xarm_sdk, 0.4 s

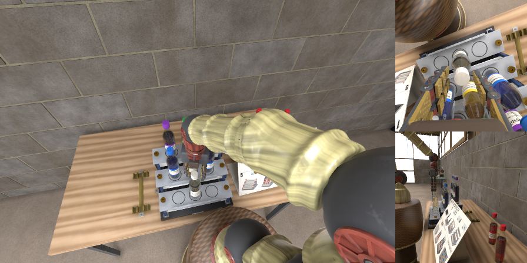R 327 0 1055, 1 2 -100, 59 81 2, 47. Base. Camera 40 153 1716, 55 -32 -77, -50 -87 0
arm.set_servo_cartesian([327.0, 0.0, 1055.2, 179.0, -0.3, 143.9])
arm.set_gripper_position(302)
base.move(0.0, 0.0, 0.0)

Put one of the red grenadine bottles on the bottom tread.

arm.set_servo_cartesian([318.1, -32.0, 1091.7, 179.0, -0.2, 142.4])
arm.set_gripper_position(347)
base.move(0.0, -0.2, 0.0)
